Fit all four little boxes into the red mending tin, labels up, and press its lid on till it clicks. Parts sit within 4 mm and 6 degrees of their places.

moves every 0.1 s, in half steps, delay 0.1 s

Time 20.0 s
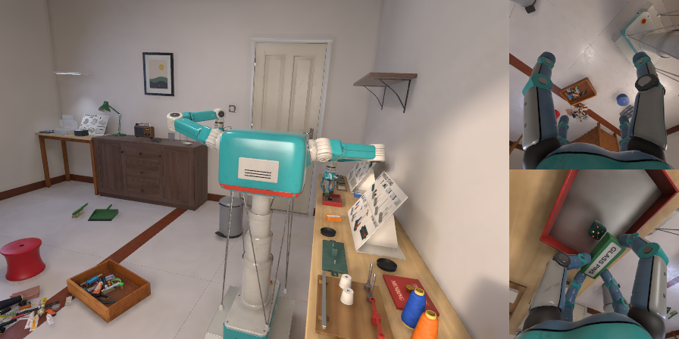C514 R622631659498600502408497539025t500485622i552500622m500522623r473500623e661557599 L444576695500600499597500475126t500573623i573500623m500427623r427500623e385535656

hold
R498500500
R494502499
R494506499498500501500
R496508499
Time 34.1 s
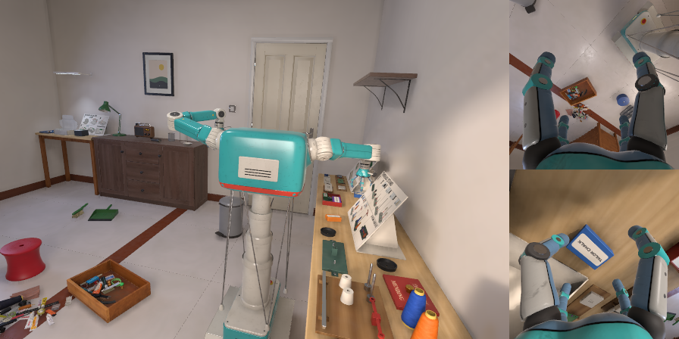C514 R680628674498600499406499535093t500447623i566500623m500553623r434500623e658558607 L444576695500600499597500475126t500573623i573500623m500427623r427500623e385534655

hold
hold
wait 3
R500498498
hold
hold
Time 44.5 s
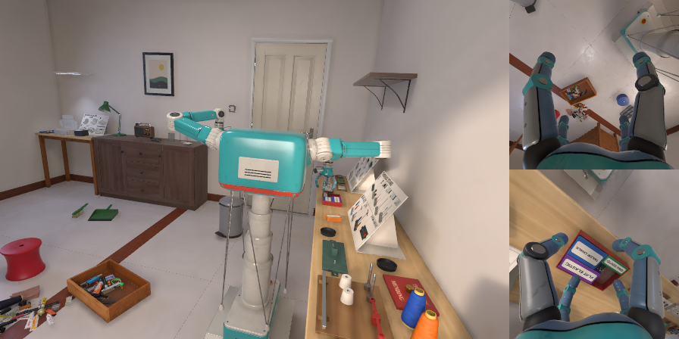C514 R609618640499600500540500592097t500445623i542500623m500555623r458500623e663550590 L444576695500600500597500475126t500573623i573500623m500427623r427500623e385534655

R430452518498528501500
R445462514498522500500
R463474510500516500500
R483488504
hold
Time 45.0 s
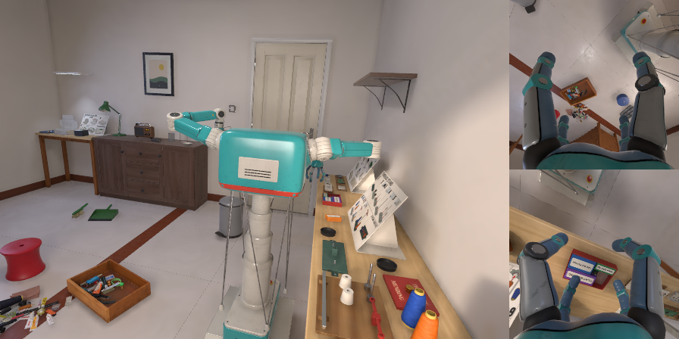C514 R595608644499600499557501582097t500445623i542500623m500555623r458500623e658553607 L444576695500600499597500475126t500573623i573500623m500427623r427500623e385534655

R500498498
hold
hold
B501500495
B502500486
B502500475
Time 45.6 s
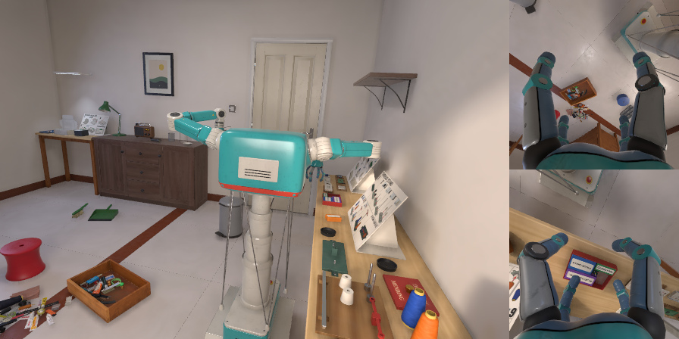C514 R595608644499600500558501581097t500445623i542500623m500555623r458500623e658553607 L445576696500600499597500474126t500573623i573500623m500427623r427500623e385534656

L500498498 B503499465
B504498456
R502498500 L503498503 B505497448
R500498498 B506496441
B507494437
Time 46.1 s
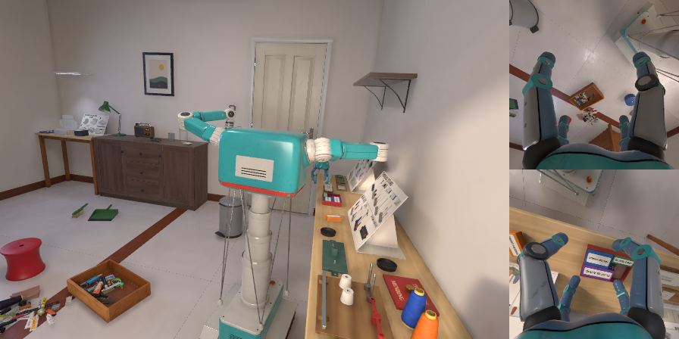C514 R603608633499600500570501571097t500445623i542500623m500555623r458500623e659553589 L463576708500600499591500459126t500573623i573500623m500427623r427500623e396535676

R500498500500502500500 B508492434
R502498500 B508490432
B508488431
B510485431
B510483430
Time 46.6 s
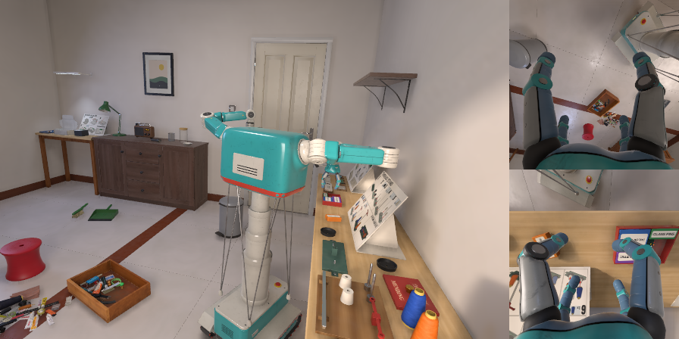C514 R611608611499600500588501548097t500445623i542500623m500555623r458500623e653553554 L498576723500600499576500435126t500573623i573500623m500427623r427500623e424535711

B511481433
L499498498 B511479434
B511477444
L500498500 B511475451
B510473458
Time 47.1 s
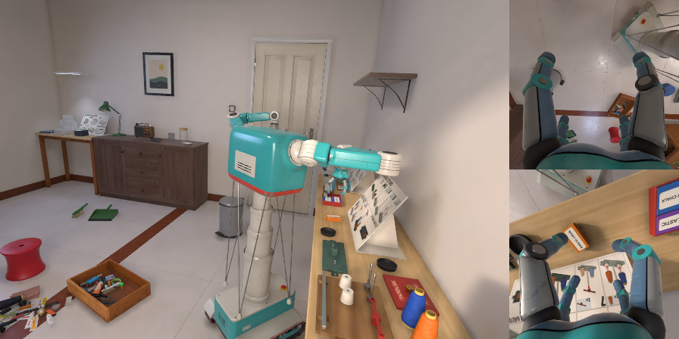C514 R615608587499600500598501519097t500445623i542500623m500555623r458500623e637553520 L540576728500600500553500415126t500573623i573500623m500427623r427500623e466535738

B508471467
B507470474
L498498500 B506468483
B504467492
R500498500500498500500 L496498499 B502466499
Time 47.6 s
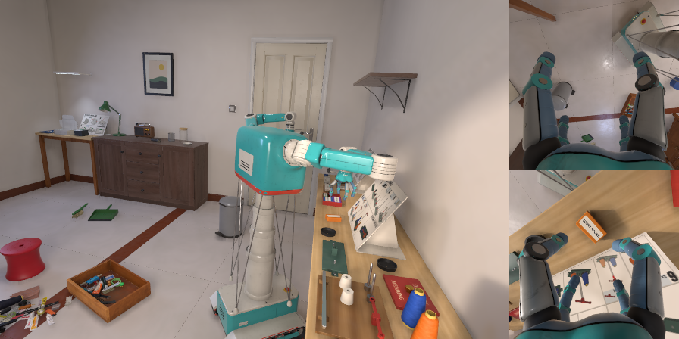C514 R615608575499600500600501503097t500445623i542500623m500555623r458500623e624553503 L565577726499600500539500408126t500573623i573500623m500427623r427500623e496535749

B501466501
L496496499
hold
hold
R496496499
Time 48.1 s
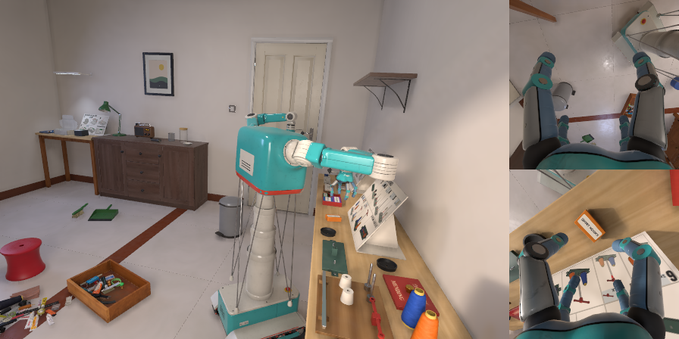C514 R616608575499600500600501504097t500445623i542500623m500555623r458500623e624553503 L565576726499600500539500408126t500573623i573500623m500427623r427500623e498535750

hold
hold
R489516504 B500500500
R477540509500502500500
R473566512498504500500
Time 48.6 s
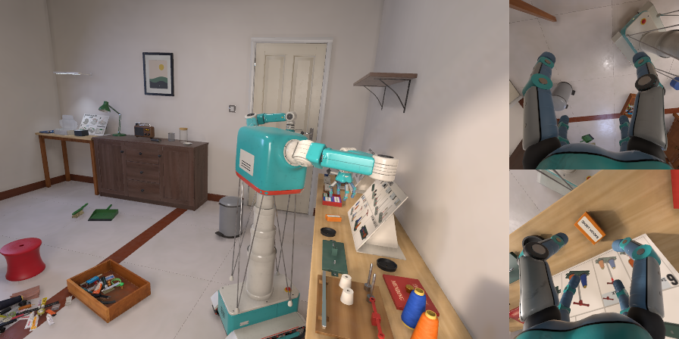C514 R615609576499600501600501504097t500445623i542500623m500555623r458500623e625554504 L565576726500600500539500408126t500573623i573500623m500427623r427500623e497535750

R467578511498504500500 L499496498
R476568505 L500496498
R489548502500504498500 L502498499
R496524499
R496506499500500500500
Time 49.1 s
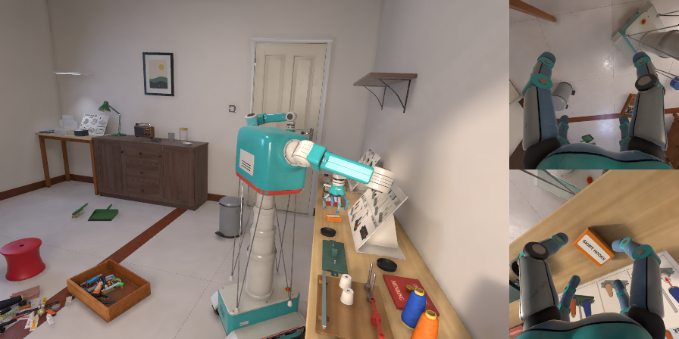C514 R609627578499600500600501501097t500445623i542500623m500555623r458500623e625567508 L565576726500600500539500408126t500573623i573500623m500427623r427500623e498535750

hold
L498498501
R500498502 L498498501
hold
L496496499
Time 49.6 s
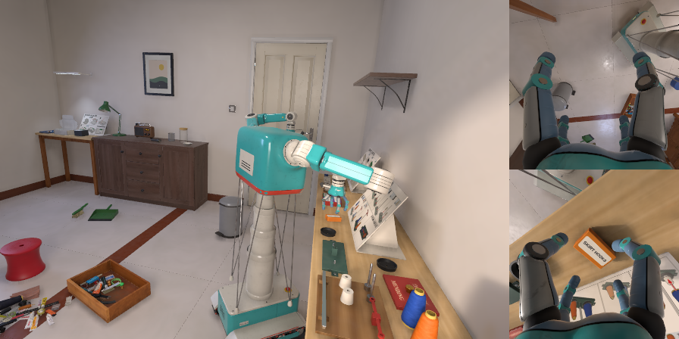C514 R608628578499600500600501500097t500445623i542500623m500555623r458500623e625568508 L565576726500600500539500408126t500573623i573500623m500427623r427500623e498535750

R500496500
R500500500
R500522502
R499542504
R501546502
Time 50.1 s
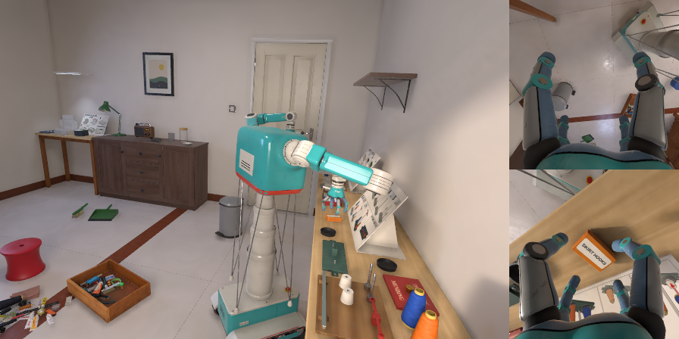C514 R608631579499600500600501500097t500445623i542500623m500555623r458500623e625569508 L565576726500600500539500408126t500573623i573500623m500427623r427500623e497535750

R500538500 L498498500
R498520500
R498504500
hold
hold
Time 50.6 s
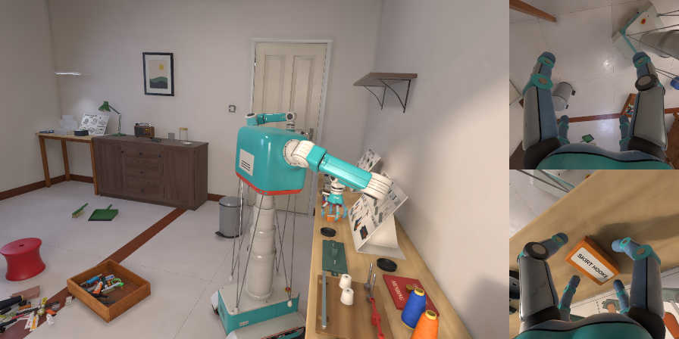C514 R609638579499600500600501500097t500445623i542500623m500555623r458500623e624574509 L565576726500600500539500408126t500573623i573500623m500427623r427500623e497535750

Rt500510500i491500500m500491500r508500500
Rt500515500i487500500m500486500r513500500
Ri487500500r513500500
Ri489500500r509500500
Rr505500500
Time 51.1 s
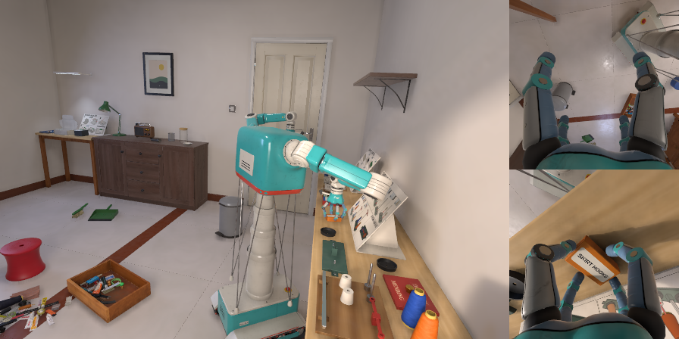C514 R609638579499600500600501500072t500459623i530500623m500544623r470500623e624574509 L565576726500600500539500408126t500573623i573500623m500427623r427500623e497535750

Rt500503500m500496500
Rt500505500m500494500r503500500
Rt500506500m500492500r505500499
Rt500506500i497500499m500491499r506500498
Rt500506499m500490498r507500497
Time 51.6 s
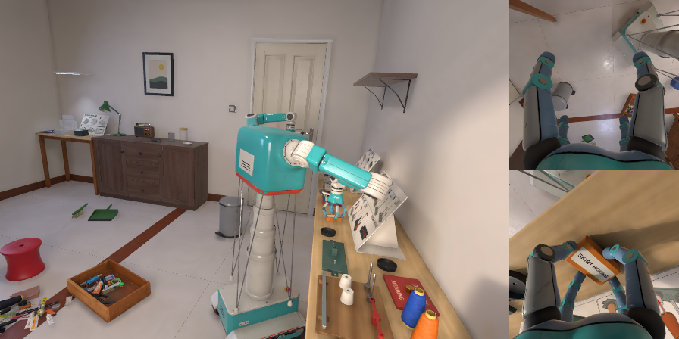C514 R609638579499600500600501500070t500460624i526500624m500543624r472500624e624574509 L565576726500600500539500408126t500573623i573500623m500427623r427500623e497535750

Rt500507499i495500499m500489498r508500497
hold
R500494500
R500476502
R498454508
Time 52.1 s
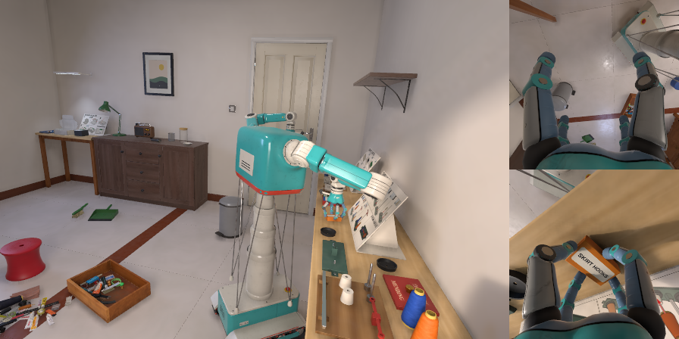C514 R609638579499600500600501500069t500460624i525500624m500542623r473500623e624574508 L565576726500600500539500408126t500573623i573500623m500427623r427500623e497535750

R505438530500502498500
R515436557502506499500
R523454584504508499500e535490578
R530476600505508497500
R531490604503510497500
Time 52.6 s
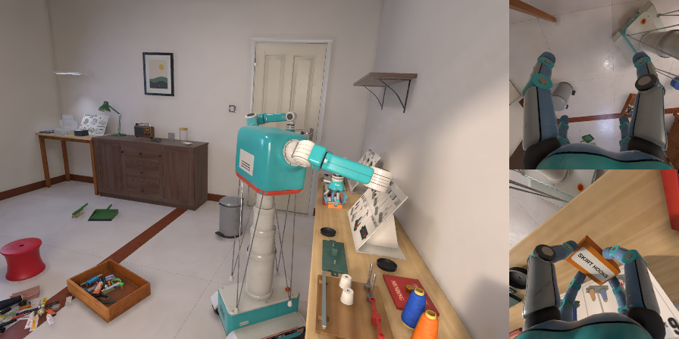C514 R612624593500600502600500496069t500460624i525500624m500542623r473500623e630570519 L565576726500600500539500408126t500573623i573500623m500427623r427500623e497535750

R530494606505510495500
R530494606505508495500
R532496606505508495500
R530498606505508495500
R530498606505508495500
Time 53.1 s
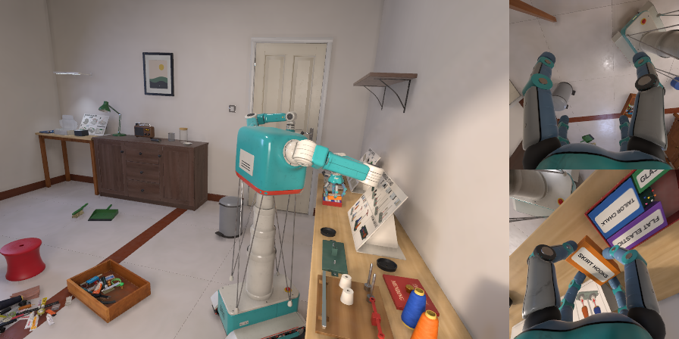C514 R621624623504600505599497487069t500460624i525500624m500542623r473500623e633572546 L565576726500600500539500408126t500573623i573500623m500427623r427500623e497535750

R531500604505510495500
R531502602505510495500
R530506600505508495500e476490591
R526510590505506495500
R518514564503506497500
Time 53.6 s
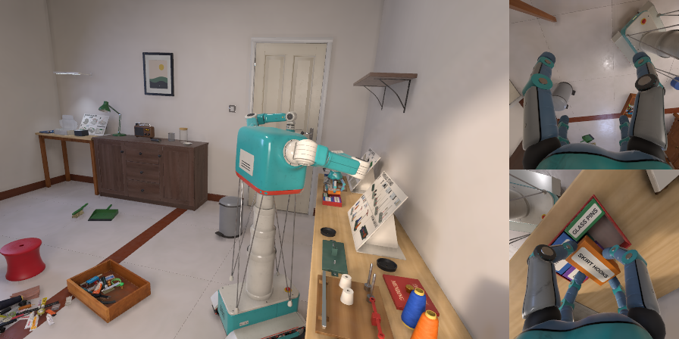C514 R629625651507599508598494479069t500460624i525500624m500542623r473500623e628571572 L565576726500600500539500408126t500573623i573500623m500427623r427500623e497535750

R510516535503504497500
R505510515
hold
R500498500
hold
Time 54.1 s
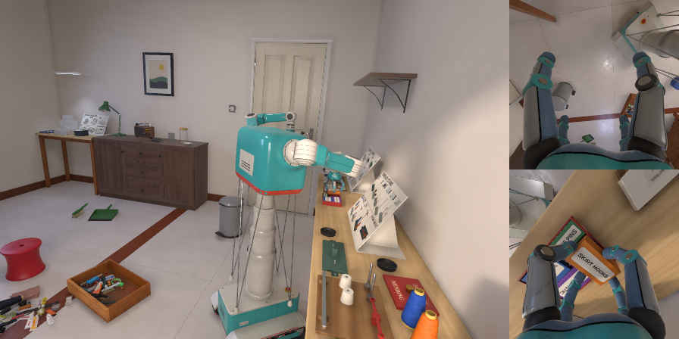C514 R631628659509599510597493476069t500460624i525500624m500542623r473500623e624571581 L565576726500600500539500408126t500573623i573500623m500427623r427500623e497535750

hold
hold
hold
R501500496502500500500
R503502495504502499500
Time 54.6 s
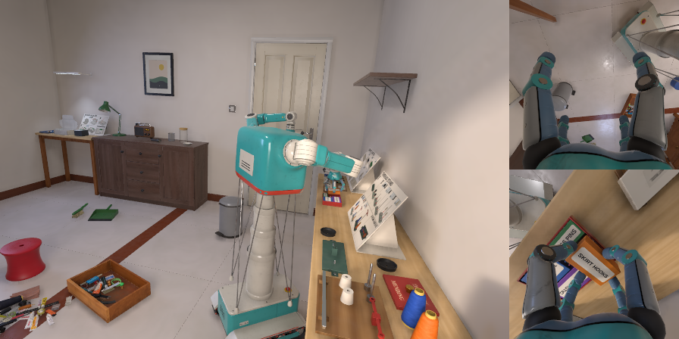C514 R631628659509599510597493476069t500460624i525500624m500542623r473500623e624572581 L565576726500600500539500408126t500573623i573500623m500427623r427500623e497535750

R503504497
R500506498
R500508500
R500508500
R496504499
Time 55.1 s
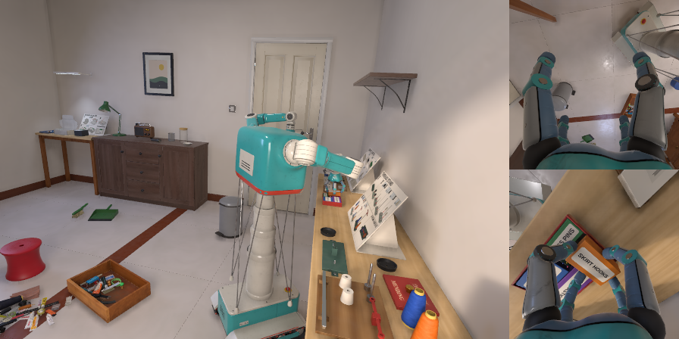C514 R632631658510599511597493475069t500460624i525500624m500542623r473500623e624573580 L565576726500600500539500408126t500573623i573500623m500427623r427500623e497535750

R492500500
R496500501501500504500
R502502500503498513500
R503502497503498513500
R500500492
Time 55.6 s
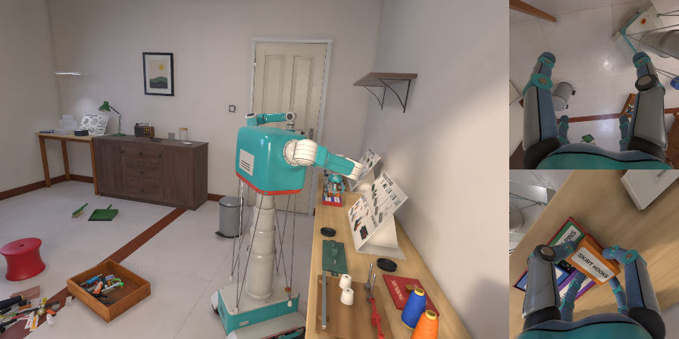C514 R631632659504599513597500476069t500460624i525500624m500542623r473500623e624574579 L565576726500600500539500408126t500573623i573500623m500427623r427500623e497535750

R499500496493500503500t500500499i499500499m500499500r501500500
R501502502483500504500t500501499m500498500
R502502509483500504500i498500498
R502502509487500501500t500503499m500496500r503500500
R501502502494500501500t500504499i497500498m500494499r504500499
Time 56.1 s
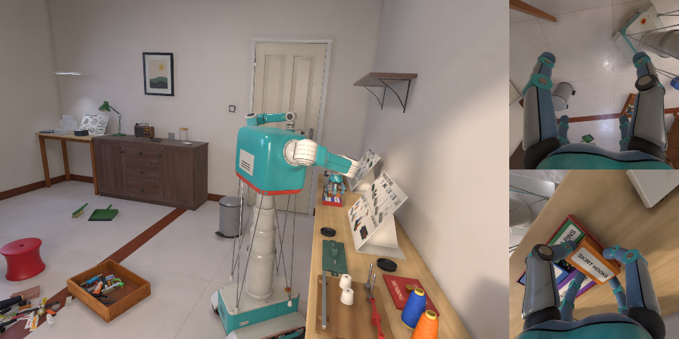C514 R632633659500600503597501476071t500459623i526500623m500543623r472500624e621573585 L565576726500600500539500408126t500573623i573500623m500427623r427500623e497535750

R500504500t500505499i496500499m500493499r505500498
hold
R500502502
hold
hold
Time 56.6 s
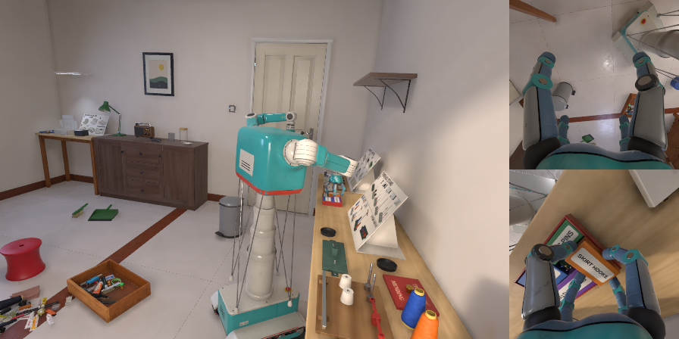C514 R632635659500600501597501476070t500460623i525500623m500542623r472500623e620573587 L565576726500600500539500408126t500573623i573500623m500427623r427500623e497535750

Rt500495500i505500500m500505500r495500500
Rt500486500i511500500m500512500r488500500
Rt500479499i510500499m500517499r488500500
Rt500491499i510500499m500509499r487500499
Rt500502500i504500500m500499500r491500499
Rt500508501i501500501m500494501r501500500
